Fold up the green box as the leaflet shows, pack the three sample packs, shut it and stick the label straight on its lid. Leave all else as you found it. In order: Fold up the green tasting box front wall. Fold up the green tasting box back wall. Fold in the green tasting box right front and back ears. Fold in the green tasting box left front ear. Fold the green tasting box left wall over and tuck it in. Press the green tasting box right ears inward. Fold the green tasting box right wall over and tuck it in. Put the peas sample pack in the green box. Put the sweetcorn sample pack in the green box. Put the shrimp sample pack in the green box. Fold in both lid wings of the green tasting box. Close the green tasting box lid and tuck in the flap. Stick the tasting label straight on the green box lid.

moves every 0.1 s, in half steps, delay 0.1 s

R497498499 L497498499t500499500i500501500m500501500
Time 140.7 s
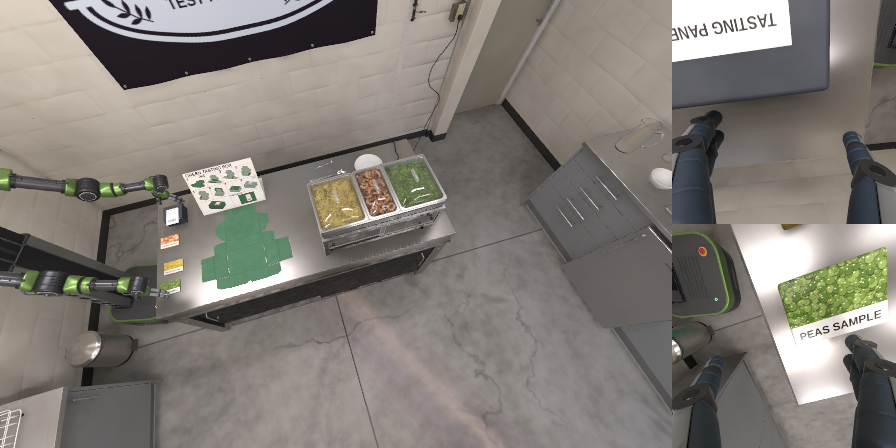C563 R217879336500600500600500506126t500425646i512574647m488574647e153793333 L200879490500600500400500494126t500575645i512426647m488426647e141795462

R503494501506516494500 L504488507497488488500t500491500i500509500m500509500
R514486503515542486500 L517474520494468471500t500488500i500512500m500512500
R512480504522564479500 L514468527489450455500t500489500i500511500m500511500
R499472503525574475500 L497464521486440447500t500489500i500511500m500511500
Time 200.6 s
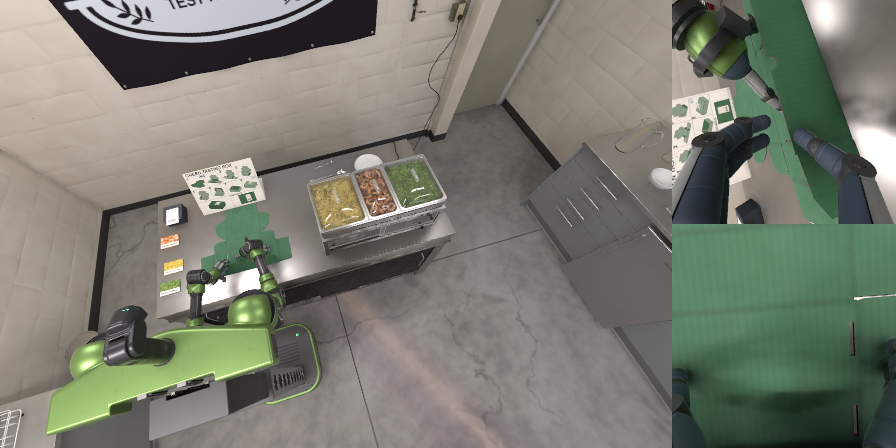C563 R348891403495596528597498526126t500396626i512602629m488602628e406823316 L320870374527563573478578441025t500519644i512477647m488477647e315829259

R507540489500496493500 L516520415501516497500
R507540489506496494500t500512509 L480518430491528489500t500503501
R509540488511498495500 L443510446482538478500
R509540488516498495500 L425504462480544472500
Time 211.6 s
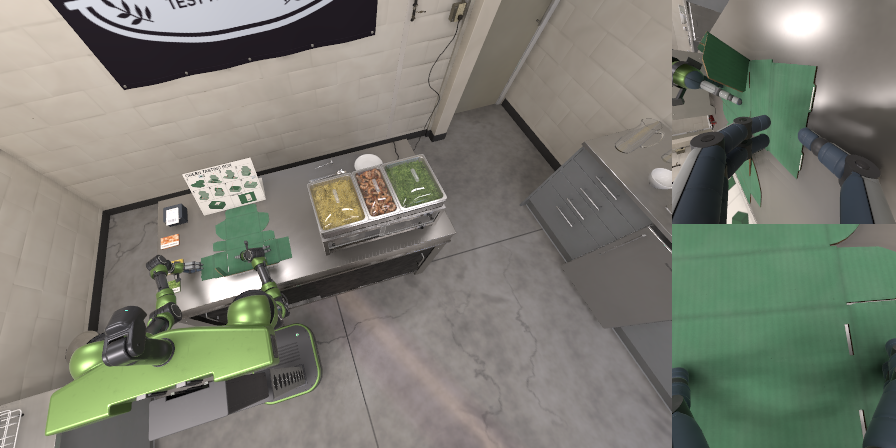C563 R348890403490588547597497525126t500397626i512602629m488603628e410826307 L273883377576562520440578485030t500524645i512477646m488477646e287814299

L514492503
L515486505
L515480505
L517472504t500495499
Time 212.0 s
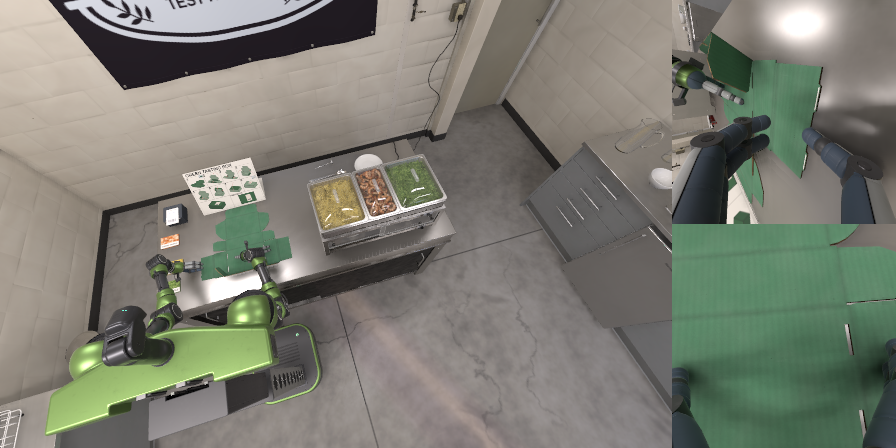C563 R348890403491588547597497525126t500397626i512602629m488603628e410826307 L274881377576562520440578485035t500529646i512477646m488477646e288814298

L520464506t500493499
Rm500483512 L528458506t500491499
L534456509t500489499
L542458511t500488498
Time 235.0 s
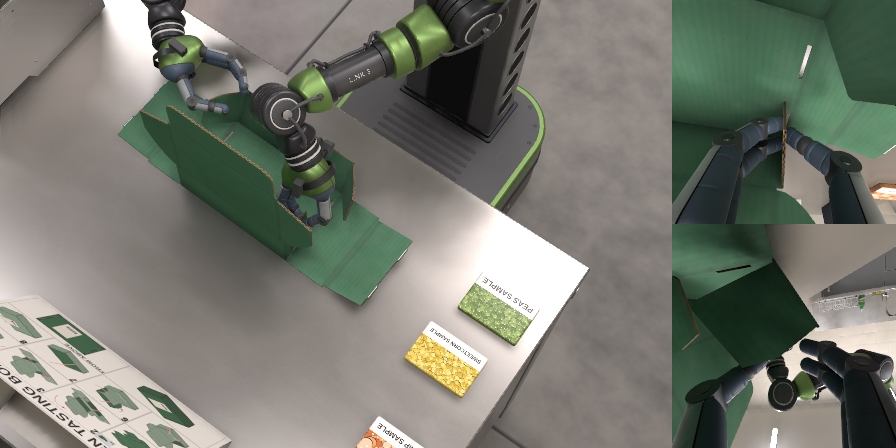C566 R452912495578511438563493577034t500474645i512525647m488525647e487874587 L482924442486595473586498450000t500507643i512493646m488494644e549864508

hold
hold
R495514491500498500500
R488526485502496498500
R477522473
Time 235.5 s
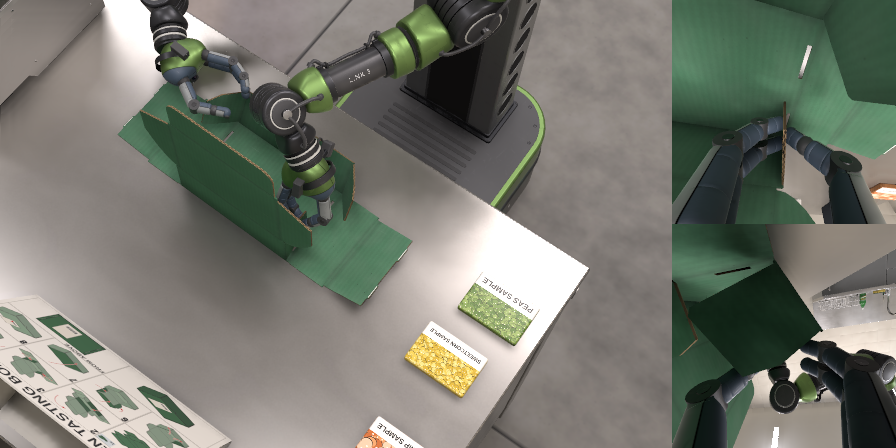C566 R452913494578511438563493577034t500474645i512525647m488525647e486874586 L482924442486595473586498450000t500507643i512493646m488494644e549864508

R472512465
R468504458
R469504456i500495499
R467504454i500493499
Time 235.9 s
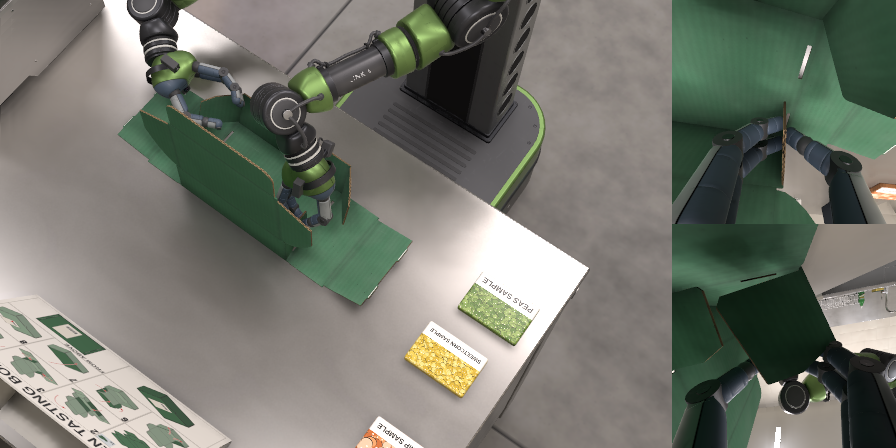C566 R448915489579510439562491578037t500474645i512531647m488525647e479872581 L482924442486595473586498450000t500507643i512493646m488494644e549864508

R469508456500500500500i500492499
R474516463504500498500i500492499
R479524470506500497500i500492499
R488522481506500497500i500493499
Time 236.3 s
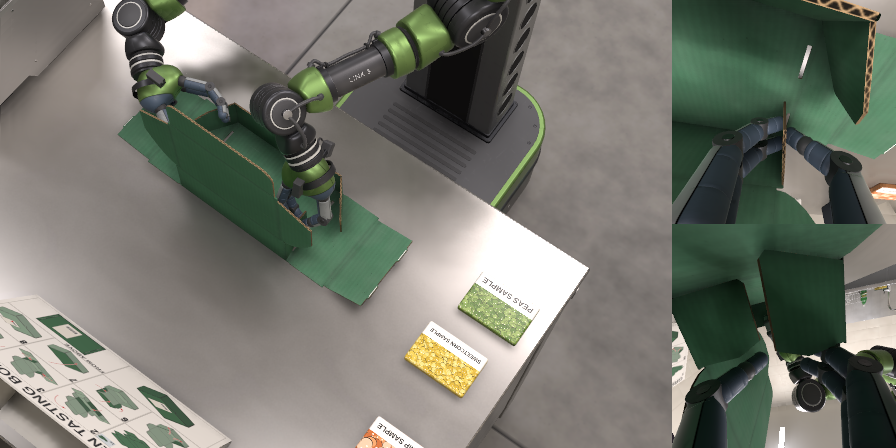C566 R442915482579510439561489578035t500474645i512527647m488525647e471869574 L482924442486595473586498450000t500507643i512493646m488494644e549864508

hold
Rt500496501
hold
Rt500493502
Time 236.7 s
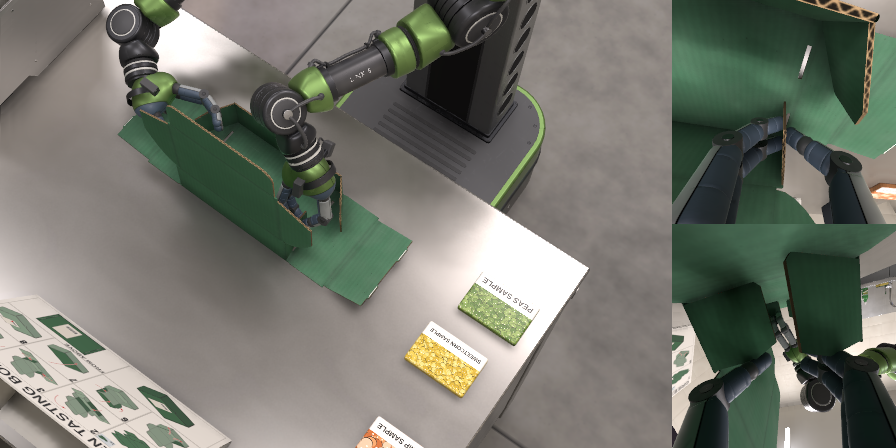C566 R440916479579510440561486578029t500478644i512524646m488525647e468867571 L482924442486595473586498450000t500507643i512493646m488494644e549864508

Ri500497499
Rt500492502
Rt500491502
R504516500t500490502i500498500 L504520502t500488495i500510496m500509497
R504518500502500498500i500499500 L504516502t500501500i500501500m500501500
Rt500489501 L504512502t500502500i500499500m500499500
L504506502t500503500i500497500m500498500
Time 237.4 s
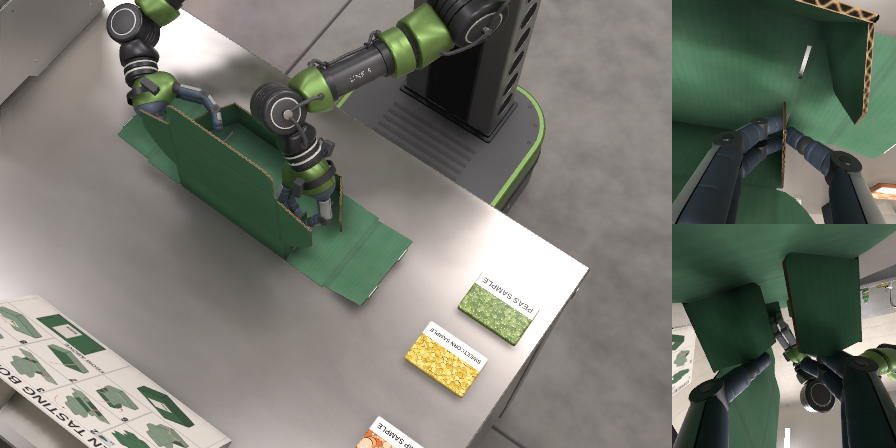C566 R441916480579510439562486578030t500477645i512524646m488525647e468867572 L482924442486595473586498449000t500508644i512492647m488494645e549864508

Rt500488501i500500501 L504488502t500503500i500496500m500497500
R506518501t500488502 L505468507t500508500i500489499m500491500
Rt500487502 L505452511t500517501i500482500m500481501
Rt500487502i500500499 L506444515t500525501i500478500m500476501
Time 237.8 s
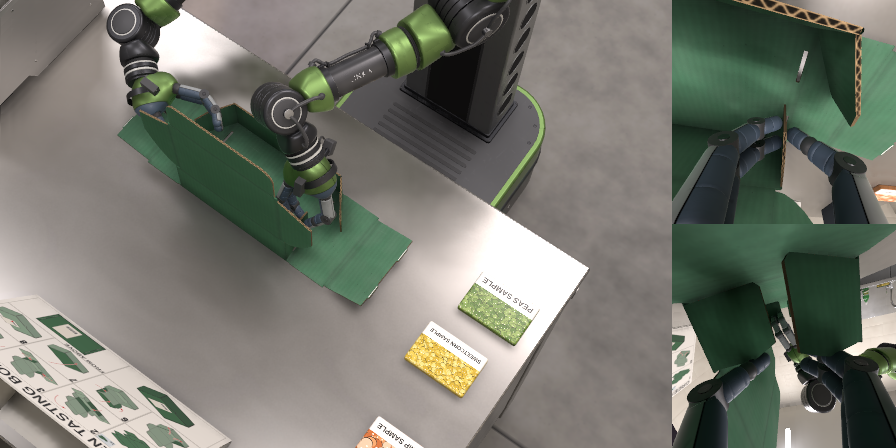C566 R440916479579511439562486578031t500476645i512524647m488525647e468867572 L483923442487596474586498449007t500513644i512488647m488490645e550864508

Rt500487502 L517452508511500509500t500519501i500481500m500479501
Rt500487502 L537468496529502525500t500512501
Rt500487502i500502500 L556482486548502540500
Rt500487502 L566490483557502549500
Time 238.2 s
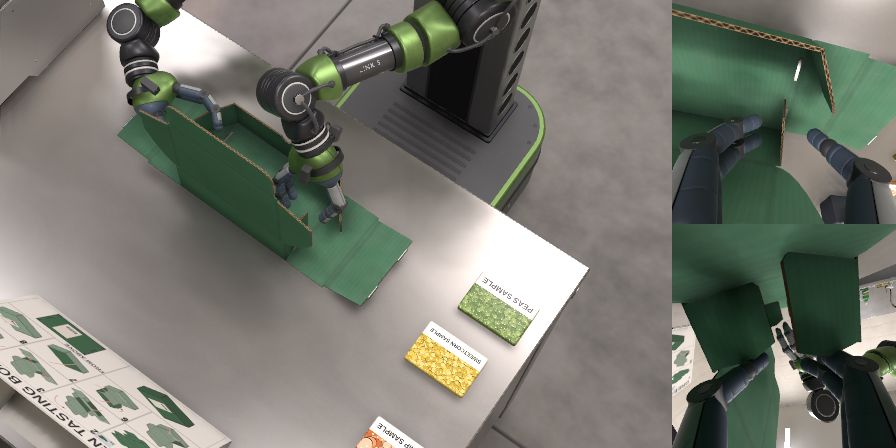C566 R441916480579510439562486578032t500475645i512523646m488525647e468867572 L485914444482596480586505449052t500535645i512466647m488467646e554866509

L566496485558504553500t500501500
Rt500487501i500503501 L560502489556504557500
Rt500487501 L551508494554504556500
Rt500487501 L542512499552502554500
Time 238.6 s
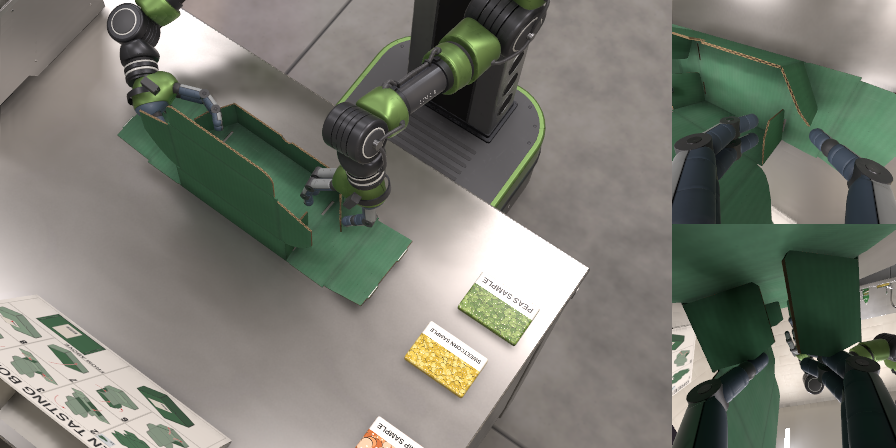C566 R441916480579511439562486578033t500474646i512524646m488525647e468867572 L496913443454588511577546456056t500537646i512464646m488465646e566869506

L536516500547502550500
L530516501541500547500
L513514510530500536500
Ri500502501 L488508521518500522500
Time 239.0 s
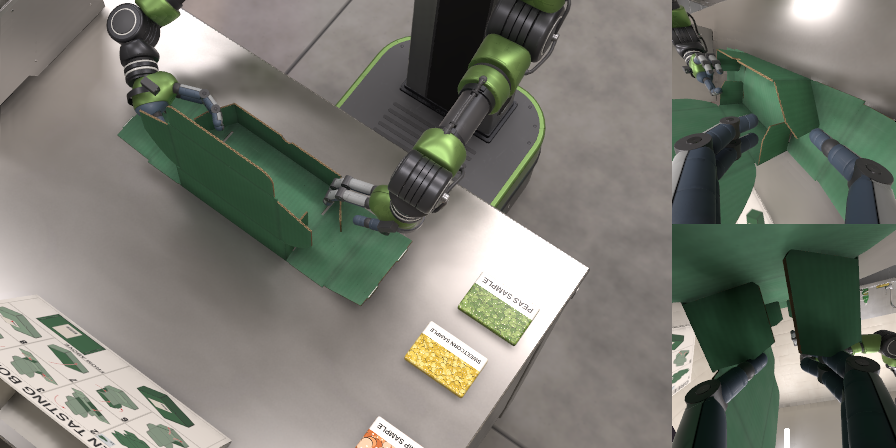C566 R441916479579511439562487578035t500473645i512525647m488525647e468867572 L502915444431564534558577473056t500537646i512464646m488465646e573870504

L459504528505504509500
L437502523496506502500
L427502522490510501500
L425504526488514501500
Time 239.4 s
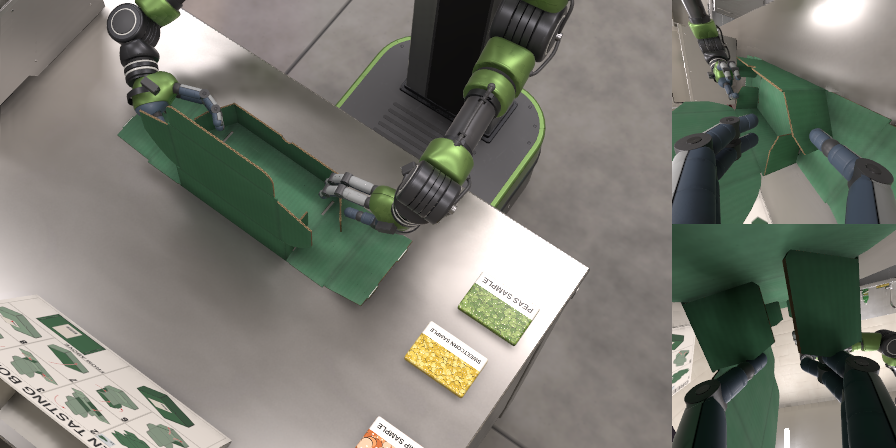C566 R441916480579511439562487578036t500472645i512526647m488525647e468867572 L497916448426555539550584477056t500537646i512464646m488465646e573870504

R504520500i500501500 L439504525490512501500
R504522500502500498500t500489502 L462502518
hold
Ri500501499 Lt500499500
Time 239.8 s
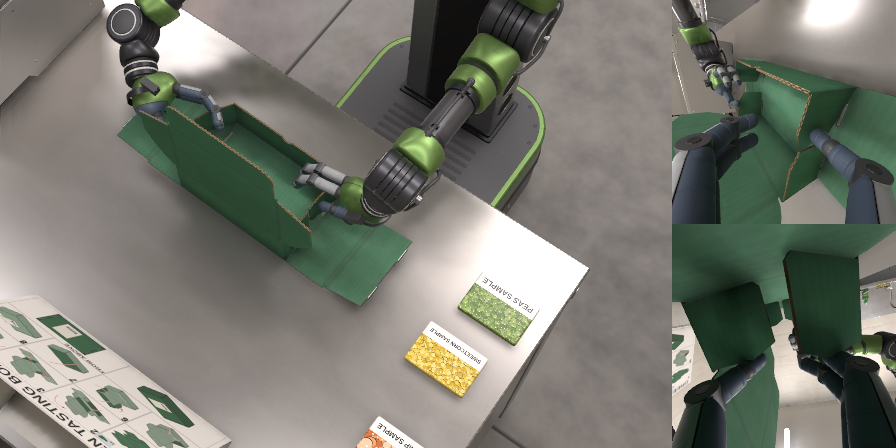C566 R441916479579511439561487578036t500472645i512526647m488525647e468867572 L487916451428557540548582469056t500538646i512464646m488465646e569869504

R506522501502500498500t500490501
Rt500491501 L498502498500500500500
L507496491
Rt500491501 L525484477t500498500
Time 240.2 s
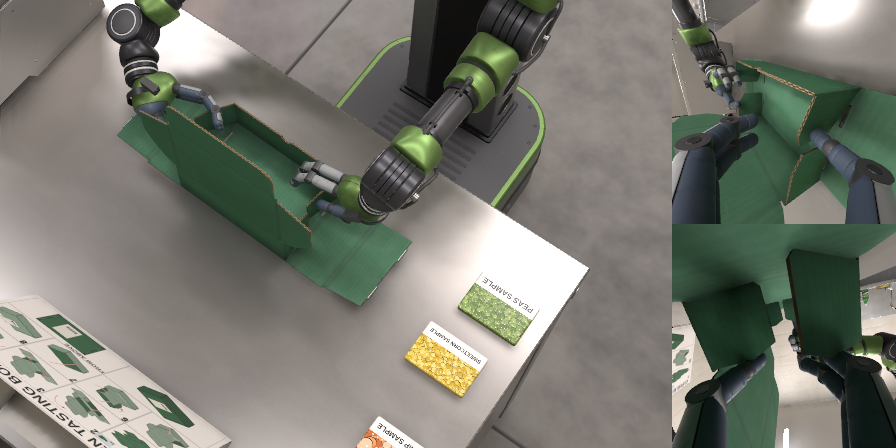C566 R440916479579511439562487578036t500472646i512526646m488525647e468867572 L487916452428557540548582469057t500538646i512464646m488465646e569869504

Rt500491501 L550474453500502498500
Ri500500501 L574468428498506496500t500500499
Rt500492501 L591466410499508494500t500501500
L597470404497508494500t500501500
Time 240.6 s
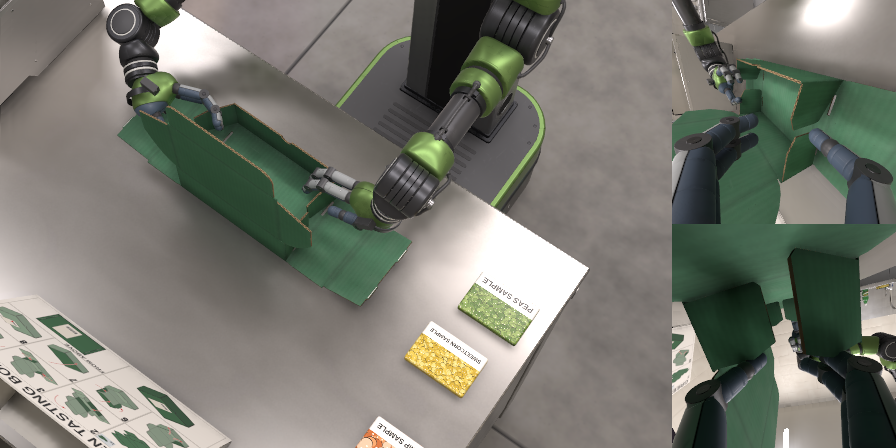C566 R440916479579511439561487578036t500472646i512526646m488525647e468867572 L494912446429558541548581468055t500536645i512464646m488465646e570869501

Ri500499500 L591476410497508494500
Rt500492501 L577484424499506494500
L561498438499506494500
L550514447501506494500
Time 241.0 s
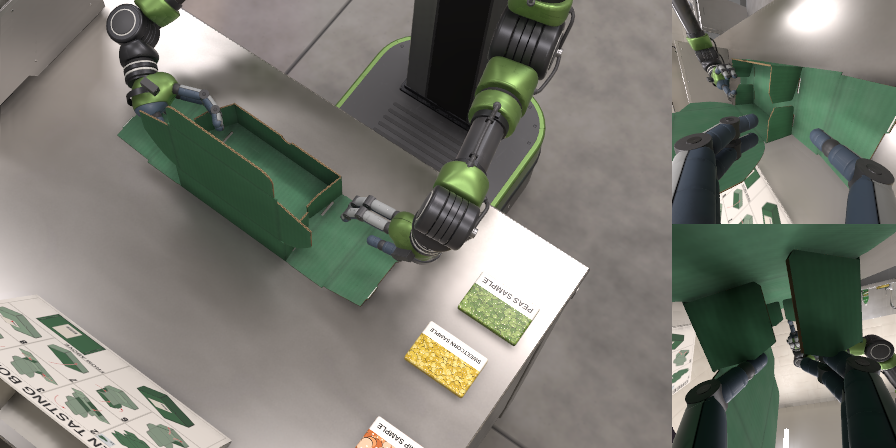C566 R440916479579511439562487578035t500473646i512526647m488525647e468867572 L510908431433561543549579464056t500537645i512464646m488465646e572865492

Rt500492501i500499500 L539532456500506496500
L530546465500506498500
L521560474502506498500
L515572477
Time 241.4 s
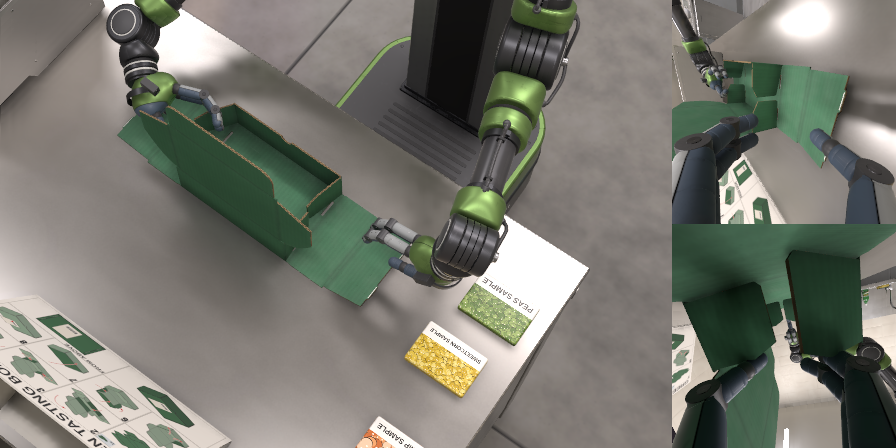C566 R440916479579511439562487578035t500473645i512526647m488525647e468867572 L517912423436562545550579463056t500537645i512464646m488465646e572862485

Rt500492501i500499500 L510564483502504498500
L505542491
hold
Ri500498500
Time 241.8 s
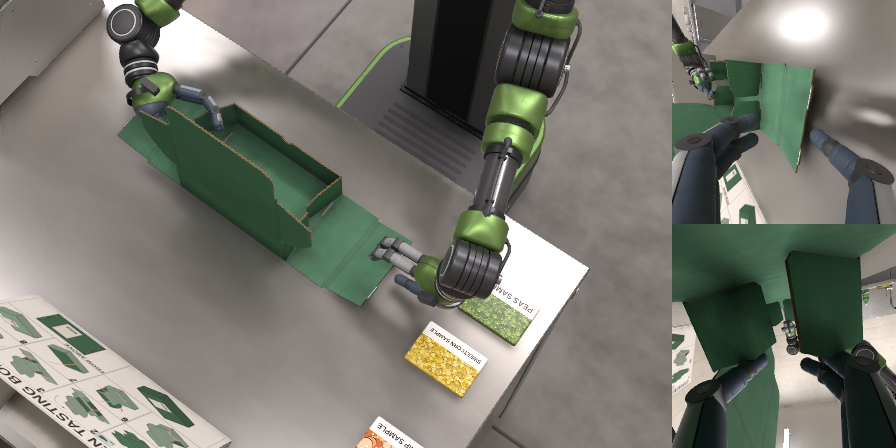C566 R440916479579511439562487578035t500473645i512526647m488525647e468867572 L520922420437561548549579463056t500537645i512464646m488465646e572859480

hold
hold
L494514501t500492500i500508500m500508500
L492526503t500488500i500512500m500512500
L487532505t500488500i500512500
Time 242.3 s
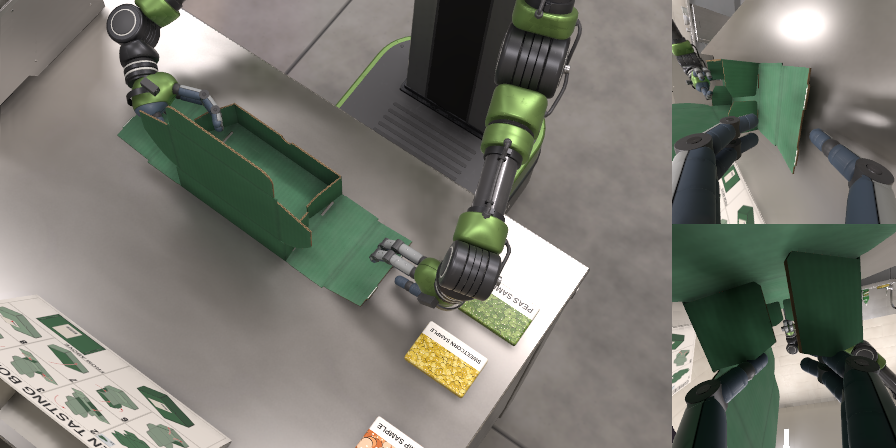C566 R440916479579511439562487578034t500473645i512525647m488525647e468867572 L520923420438562548549579463054t500536645i512465646m488465646e572859480

L483528508t500496499i500503499m500503499
L476518513t500488497i500509498m500509498
Ri500499499 L472502519t500497499i500502500m500502500
L470468521t500490498i500508499m500508499
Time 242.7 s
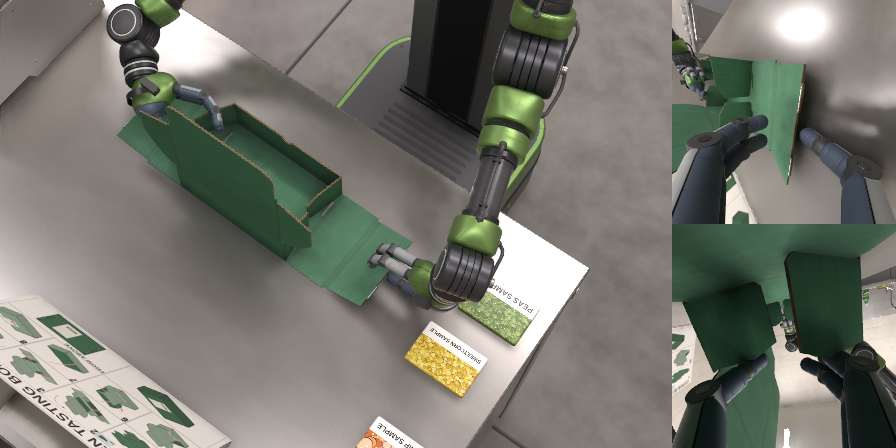C566 R440916479579511439562487578034t500473645i512525647m488525647e468867572 L517927421438562548549579463033t500525645i512475646m488475646e571859480

L469434523t500486495i500511497m500511497
Rt500492502 L467410526t500503502i500499501m500498501
L460402530t500508503
R506522503 L454406537t500514504
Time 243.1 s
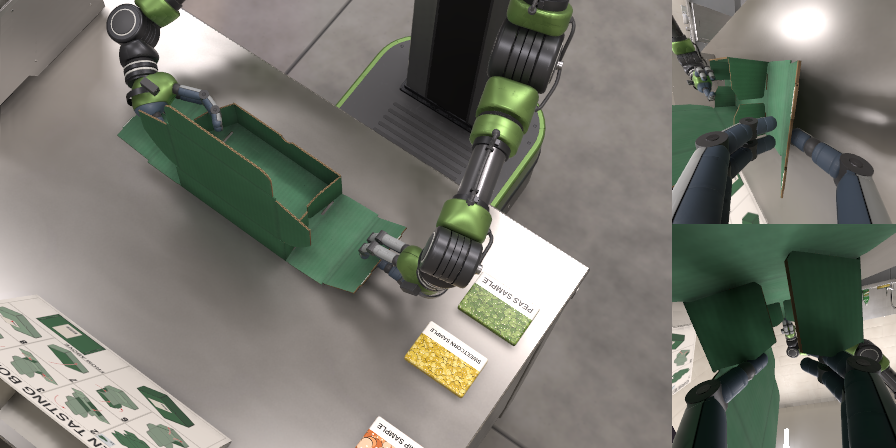C566 R440916479579511439562487578034t500473645i512525646m488525647e468867572 L512919425438562548549578462012t500514642i512484644m488485644e570861484

L445412540t500509502
Ri500500501 L436424547
L428434554t500501500i500499500
Rt500492501 L421448560498500498500t500498500
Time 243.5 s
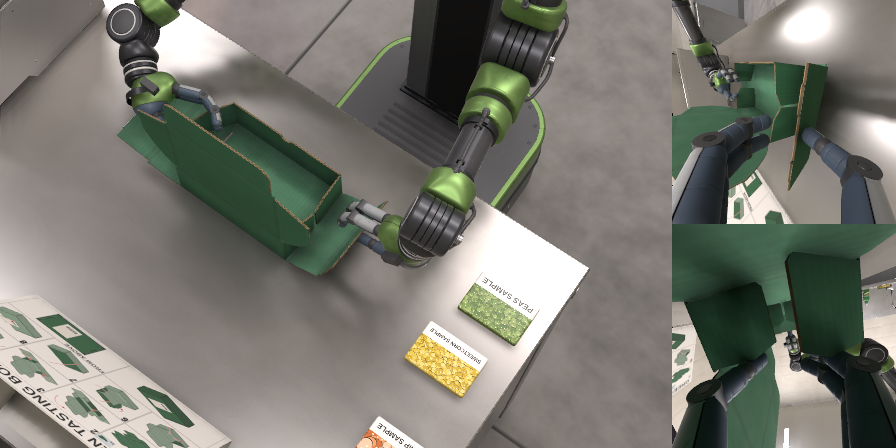C566 R440916479579511439562487577034t500473646i512526646m488525647e468867572 L504904432438562547550578462035t500529647i512478647m488477647e567863488

L416460563496500496500t500497500
Ri500498500 L412474567493500493500t500496499
L414486565493500491500t500495499
L439494545t500495499
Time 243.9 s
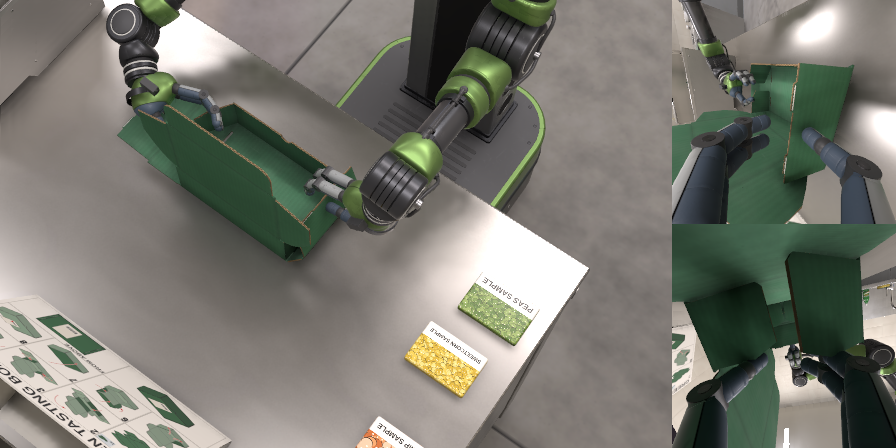C566 R440916479579511439562487578035t500474646i512526647m488525647e468867572 L490896442439565546551576461034t500528647i512477647m488477647e563864493

L474500519t500495499
L529504475504500502500
L575512440507502509500
L604532417507500509500
